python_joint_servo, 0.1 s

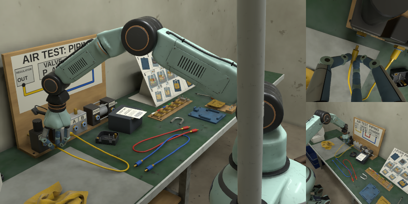R joints -17 51 68 -6 47 122, 618 188 63, 12 0 -99, -20 -98 -2, 5, tips 0 -22 145, 5 1 147, -4 1 146. Torso joints 280. Base. Camera -247 815 676, 53 -75 -40, -81 -58 2
arm.servo_j([-0.299, 0.895, 1.186, -0.102, 0.817, 2.131])
arm.gripper.move(0.005)
arm.move_thumb(0.000, -0.022, 0.145)
arm.move_index(0.005, 0.001, 0.147)
arm.move_middle(-0.004, 0.001, 0.146)
torso.move(0.280)
base.move(0.000, 0.000, 0.000)

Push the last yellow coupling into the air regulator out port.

arm.servo_j([-0.295, 0.917, 1.156, -0.100, 0.820, 2.124])
arm.gripper.move(0.030)
arm.move_thumb(0.000, 0.001, 0.133)
arm.move_index(-0.028, -0.016, 0.116)
arm.move_middle(0.027, -0.015, 0.117)
